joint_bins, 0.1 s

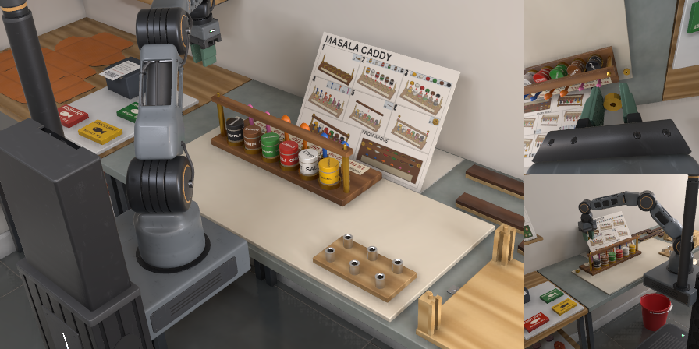R joints -39 34 67 0 79 -138, 486 340 267, 1 0 -100, 6 100 0, 27. Torso joints 504. Base. Camera -656 -1101 1096, 56 62 -55, 70 -71 -9

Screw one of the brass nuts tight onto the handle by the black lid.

129 126 131 128 125 109 1 128 128 128 128
